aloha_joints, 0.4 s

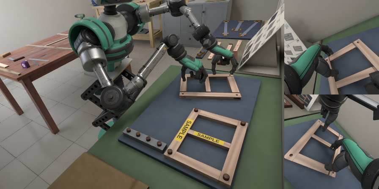R joints 52 36 -42 122 34 -94 49, 500 -91 80, -3 6 -100, 99 11 -3, 60, tips 15 8 124, 23 84 126, 6 84 125, -10 41 65, -21 39 59. L joints 111 19 -108 86 60 -66 89, 628 5 79, 5 -7 -100, -98 -18 -3, 61, tips 15 -9 124, 24 -84 125, 7 -85 125, -10 -41 64, -22 -40 58. Torso joints 190. Base. Camera 604 -827 519, -38 73 -56, 92 37 -13
[1.932, 0.332, -1.883, 1.496, 1.055, -1.152, 1.559, 0.63, 0.015, -0.009, 0.124, 0.024, -0.084, 0.125, 0.007, -0.085, 0.125, -0.010, -0.041, 0.064, -0.022, -0.040, 0.058, 0.904, 0.622, -0.732, 2.132, 0.599, -1.648, 0.850, 0.63, 0.015, 0.008, 0.124, 0.023, 0.084, 0.126, 0.006, 0.084, 0.125, -0.010, 0.041, 0.065, -0.021, 0.039, 0.059, 0.190, 0.000, 0.000, 0.000]

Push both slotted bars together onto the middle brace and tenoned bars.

[1.987, 0.648, -1.928, 1.940, 0.963, -1.186, 1.781, 0.63, 0.016, -0.009, 0.124, 0.024, -0.085, 0.126, 0.007, -0.085, 0.125, -0.010, -0.040, 0.066, -0.021, -0.039, 0.059, 0.859, 0.719, -0.581, 1.943, 0.737, -1.420, 0.700, 0.63, 0.015, 0.008, 0.124, 0.023, 0.084, 0.126, 0.006, 0.084, 0.125, -0.010, 0.040, 0.066, -0.021, 0.039, 0.059, 0.190, 0.000, 0.000, 0.000]
